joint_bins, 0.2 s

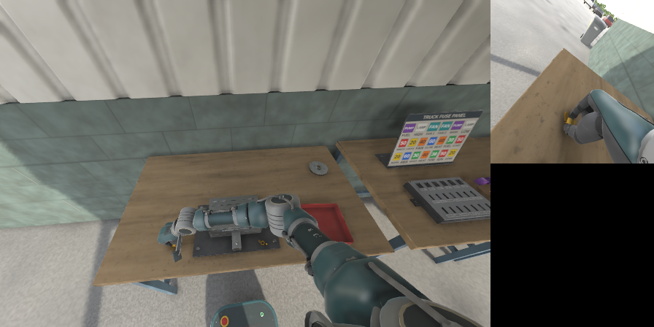R joints 51 1 -97 73 55 -37 -2, 393 251 835, 0 0 -100, 14 99 0, 0, tips 16 36 124, 16 56 125, 6 45 62, -10 43 55, -22 42 51. Torso joints 847. Base. Head -8 47. Camera 132 -12 1568, 67 -10 -73, -14 -99 0

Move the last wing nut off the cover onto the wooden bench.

128 128 128 128 128 128 128 0 128 127 128 128 131 128 128 128 128 128 128 128 128 128 128 128 128 128 128 128 128
